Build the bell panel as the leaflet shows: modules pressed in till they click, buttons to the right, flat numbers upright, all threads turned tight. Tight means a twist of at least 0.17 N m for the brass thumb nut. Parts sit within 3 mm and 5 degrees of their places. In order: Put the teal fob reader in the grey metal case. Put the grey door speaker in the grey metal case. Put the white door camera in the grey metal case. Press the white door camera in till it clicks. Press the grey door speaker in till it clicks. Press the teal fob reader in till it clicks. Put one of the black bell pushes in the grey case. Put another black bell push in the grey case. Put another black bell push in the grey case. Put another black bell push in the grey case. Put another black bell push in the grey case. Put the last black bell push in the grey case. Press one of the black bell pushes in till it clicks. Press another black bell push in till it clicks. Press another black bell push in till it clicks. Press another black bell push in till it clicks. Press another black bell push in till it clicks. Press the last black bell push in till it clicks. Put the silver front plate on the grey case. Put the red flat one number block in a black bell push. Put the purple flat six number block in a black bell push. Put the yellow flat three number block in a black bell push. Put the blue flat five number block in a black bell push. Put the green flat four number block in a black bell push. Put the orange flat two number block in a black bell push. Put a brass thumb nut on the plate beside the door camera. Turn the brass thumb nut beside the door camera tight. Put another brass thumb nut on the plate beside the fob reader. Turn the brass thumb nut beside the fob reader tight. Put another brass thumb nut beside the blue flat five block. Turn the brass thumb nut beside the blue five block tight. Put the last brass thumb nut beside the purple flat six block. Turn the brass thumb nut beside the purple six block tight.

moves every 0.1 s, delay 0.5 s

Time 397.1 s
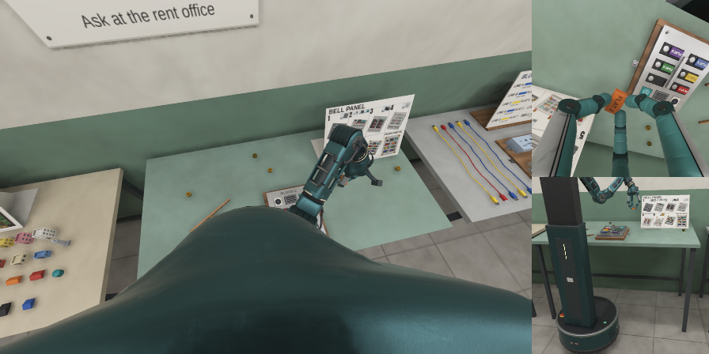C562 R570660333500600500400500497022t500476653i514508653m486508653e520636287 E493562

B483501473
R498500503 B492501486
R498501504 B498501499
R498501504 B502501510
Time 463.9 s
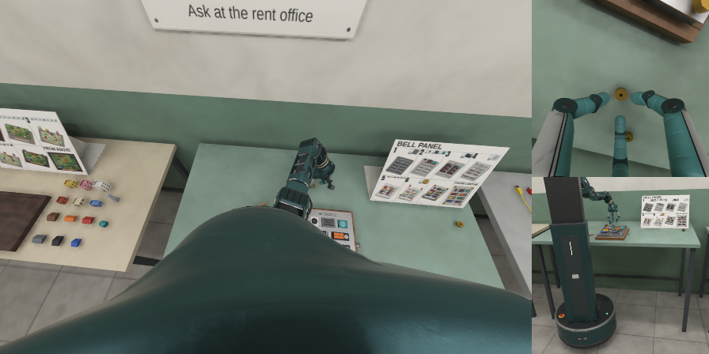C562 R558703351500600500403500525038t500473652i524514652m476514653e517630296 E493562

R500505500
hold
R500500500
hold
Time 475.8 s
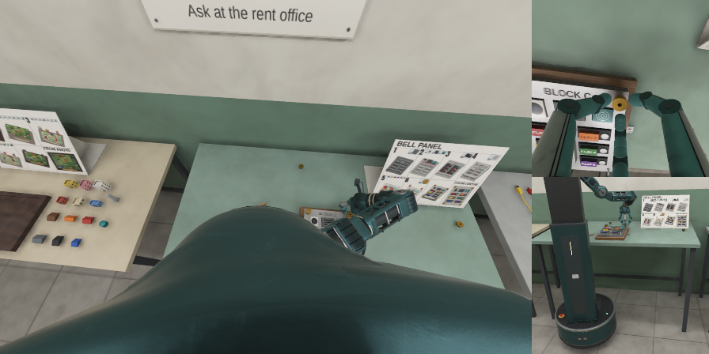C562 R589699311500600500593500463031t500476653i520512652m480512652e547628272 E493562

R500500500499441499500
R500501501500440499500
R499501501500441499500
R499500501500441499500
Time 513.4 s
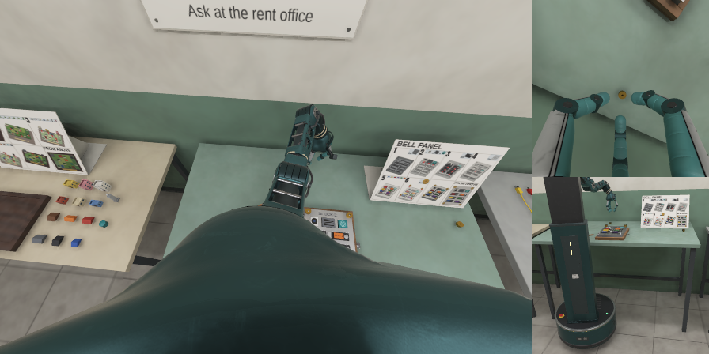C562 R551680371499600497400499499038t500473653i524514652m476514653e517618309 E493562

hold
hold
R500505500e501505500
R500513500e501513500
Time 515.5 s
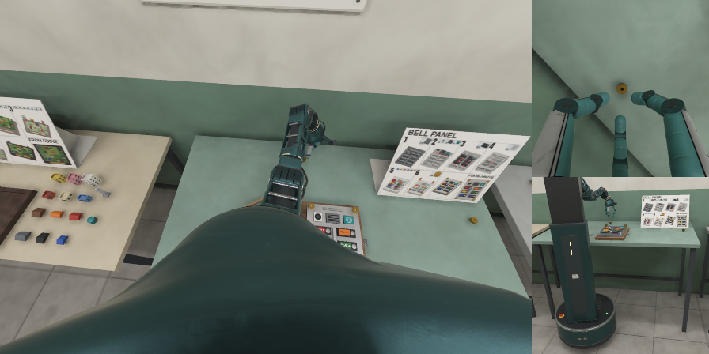C562 R546679379500600500407500462038t500473653i524514652m476514653e514621308 E493562

R500500500500499500500
hold
hold
hold
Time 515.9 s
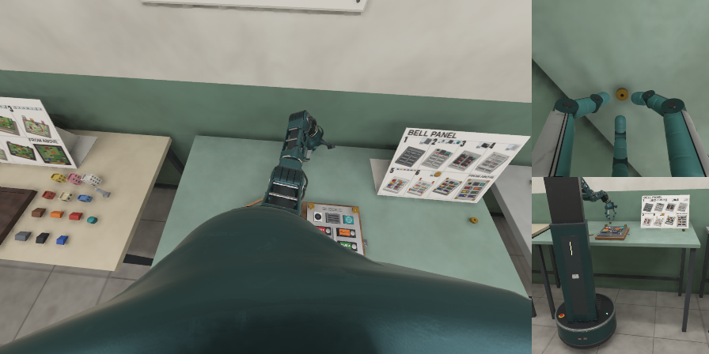C562 R546686379500600500409500459038t500473653i524514652m476514653e514621308 E493562

hold
R499507499
R498514498
R498518497
R498517499
R499514500
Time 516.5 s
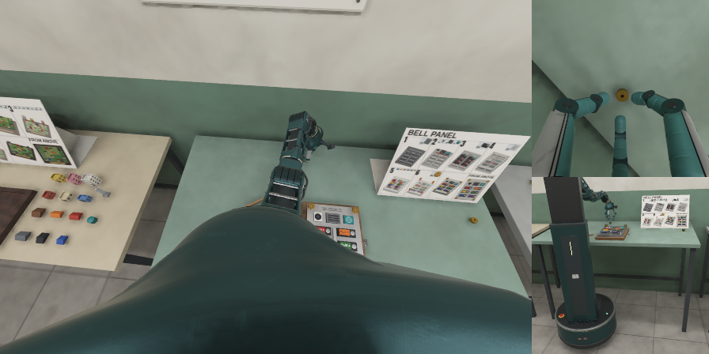C562 R546686379500600500409500458038t500473653i524514652m476514653e514621308 E493562

R500510500
R500505500
hold
hold
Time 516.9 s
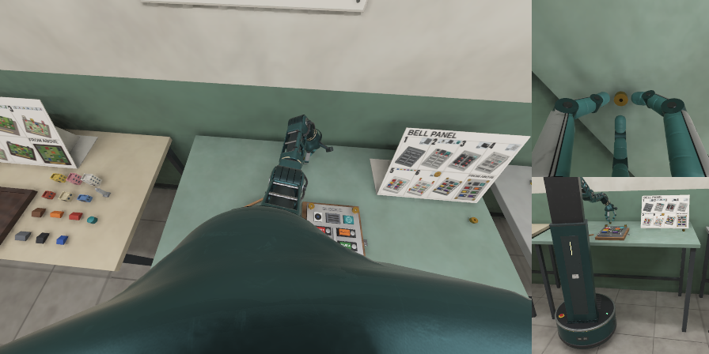C562 R546691378500600500409500458038t500473653i524514652m476514653e514621308 E493562

hold
hold
Rt500506500i496498500m505497500
hold
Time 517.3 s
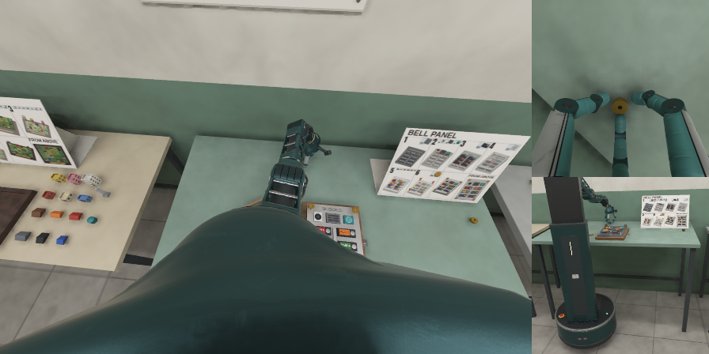C562 R545696378500600500409500458038t500473653i524514652m476514653e514619309 E493562

Rt500506500i496498500m505497500
Rt500506500i496498500m505497500
Rt500506500i496498500m505497500
Rt500506499i496498500m505497499
Rt500501499i496498500m501499499
Rt500508497i492496497m509495496
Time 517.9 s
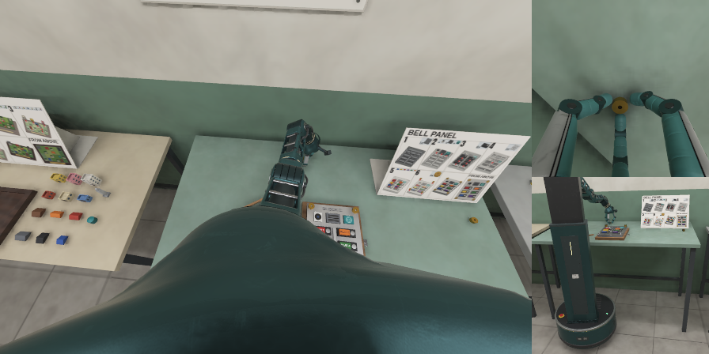C562 R545696378500600500409500458030t500478653i521512652m480512653e514619309 E493562

Rt500520490i478487486m524486485
Rt500525486i472484480m530483479
hold
Ri474485482
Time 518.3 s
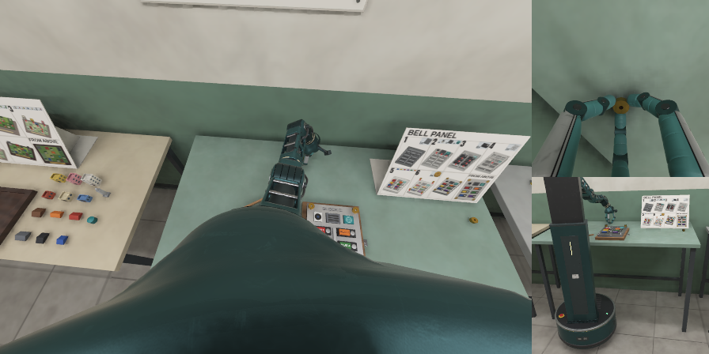C562 R545696378500600500409500458021t500483653i518510653m483510653e514619309 E493562

Rt500522487
Ri475486483
hold
hold
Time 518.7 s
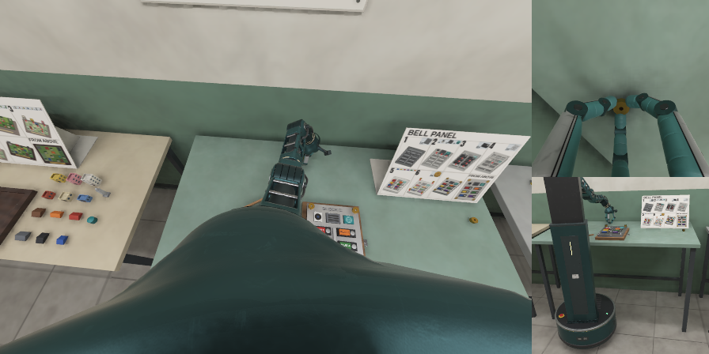C562 R545696378500600500409500458017t500485652i515509651m484509653e514619309 E493562

hold
R501500500
hold
R501499500
hold
R500500500
R500499500i474487483m530482478
R500490501
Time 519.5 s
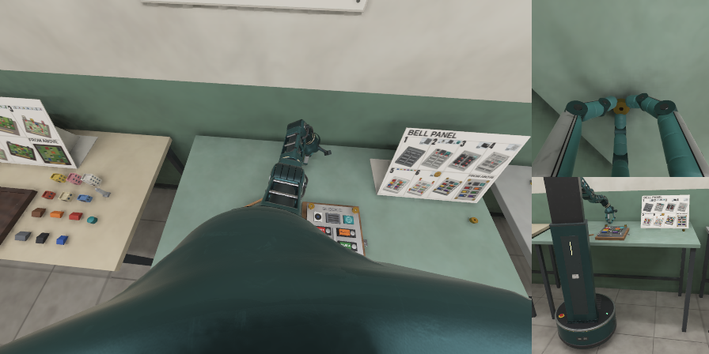C562 R546696378500600500409500458017t500485652i515509651m484509653e514619309 E493562

R500480500i474487483
R499467498i474487483
R497459494i474487483
R489465480t500525485i471485479m533480474
R481478464499499501500t499528482i468483475m536479470
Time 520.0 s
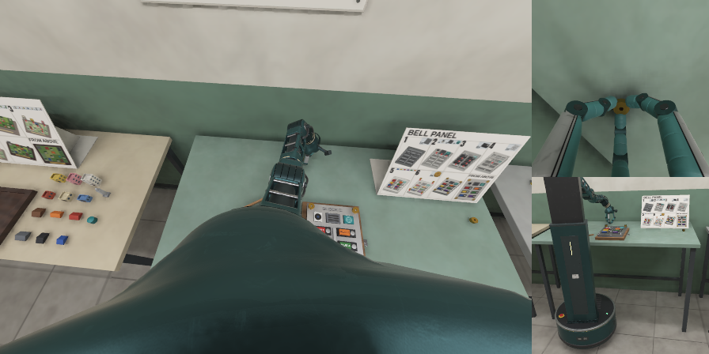C562 R546695378500600500409500458017t500485652i515509651m484509653e514619309 E493562

R476492453499498501500t499530480i465482472m539477466
R476499452500498500500i465482473m539477466
R480503460t499529481i466482473m539477467
R486502472499499500500t499529481i466483473
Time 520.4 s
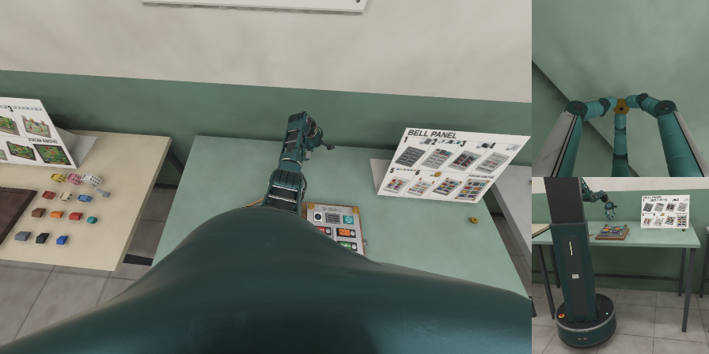C562 R545683377500600500409501458017t500485652i515509651m484509653e513623306 E493562

R493501487t499529481i466483473m539477466
R498501496t499527483i468484477m537478470
R500501500t499521488i474488484m531482478
Rt499520488i475489484m530482478
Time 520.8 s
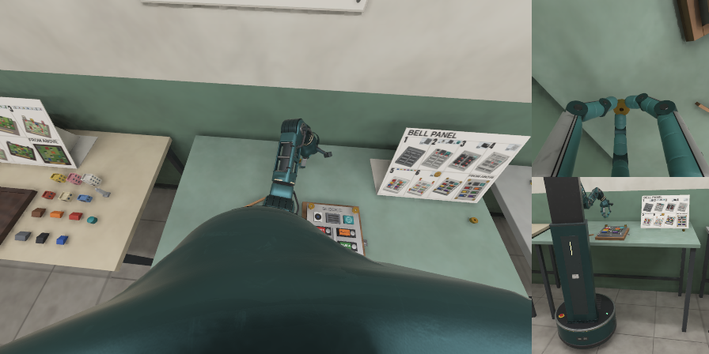C562 R537677361500600501410501456016t500486652i514508651m484509653e508636290 E493562

Rt499520488i475489484m531481477
Rt499521488i474489484
R500498500t499521488i474489484
R500492500t499521488i474489484e500491500
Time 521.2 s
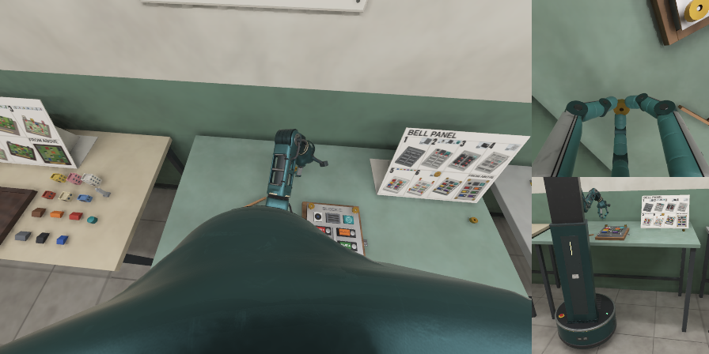C562 R533678353500600500411501455016t500486652i514508651m484509653e505640283 E493562

R500483500t499521488i474489484e500482500
R500475500t499521488i474490484e500476501
R500473499t499521488i474490484e501477501
R500473500t499520488i474490484m531481476e501477502
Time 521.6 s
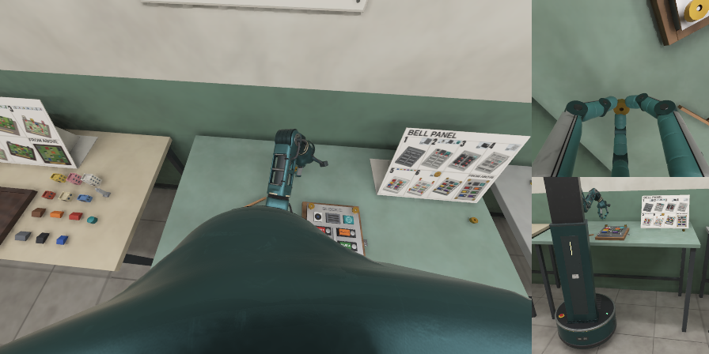C562 R533678353500600500410500455017t500486652i515509651m484509653e505640283 E493562

R500477500t499520488i474490484m532481476e500478501
R500484500t499520489i474490485m532481476e500479499
R500493500t499520489i474490485e500487498
Rt499520489i474490485
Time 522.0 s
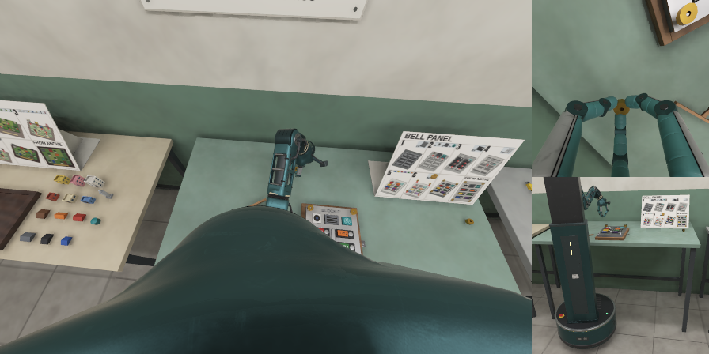C562 R533678353500600500410500455017t500486652i515509651m484509653e505640283 E493562

Rt499520488i474490484
Rt499520488i474490484m532481475
Rt499520488i474490484m532481475
Rt499520489i474490485m532481475
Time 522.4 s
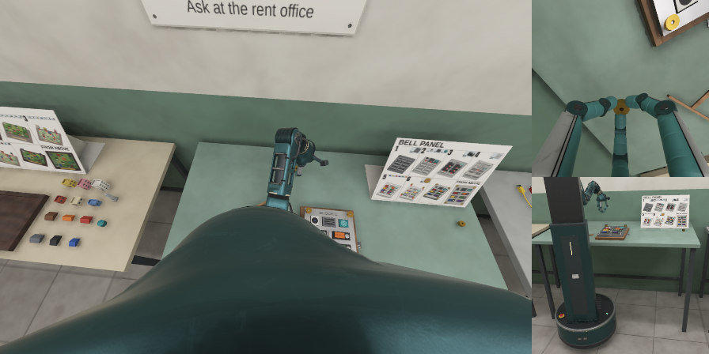C562 R533677353500600500410500455017t500486652i515509651m484509653e505640284 E493562

Rt499520489i474491485m532481475 B495500500
Rt499520489i474491485m532481475 B486500500
Rt499520489i474491485m532481475 B474500498
Rt499520489i474491485m533480475 B464500494
Rt499520489i474491485m533480474 B454501491
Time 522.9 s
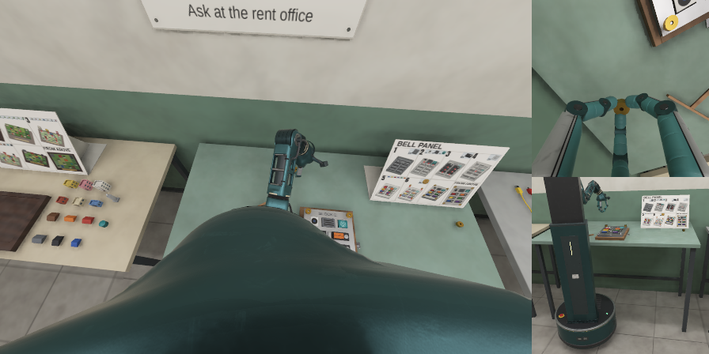C562 R533678353500600500410500455017t500486652i515509651m484509653e505640283 E493562

Rt499520489i474491485m533480474 B447501491
Rt499520489i474491485m533480474 B440502492
Rt499520489i474491485m533480474 B435502494
Rt499520489i474491485m533480474 B431502495
